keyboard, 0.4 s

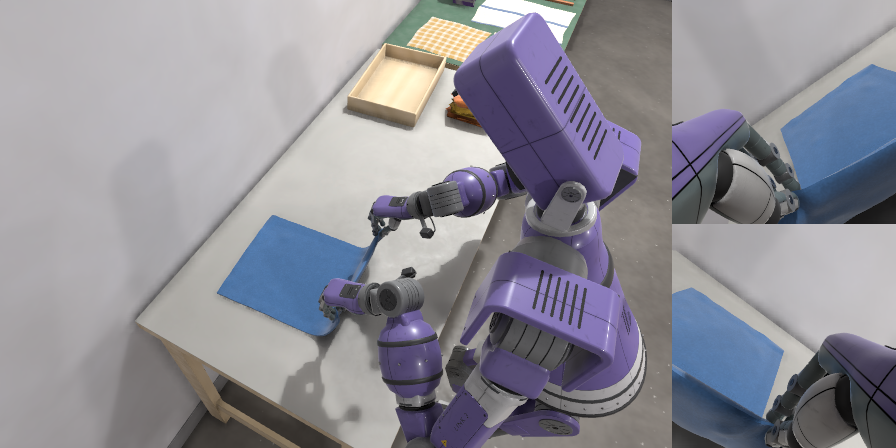R 106 948 740, -16 98 8, -88 -18 43, 0, tips 16 37 125, 22 52 126, 5 50 126, -12 47 122. L 1 949 521, -16 98 8, 88 18 -43, 0, tips 17 -45 122, 23 -59 127, 3 -53 124, -12 -48 122. Base. Camera 1091, 0 78 63, 100 0 0

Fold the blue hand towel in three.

R> d1 f1 L> f1 s1
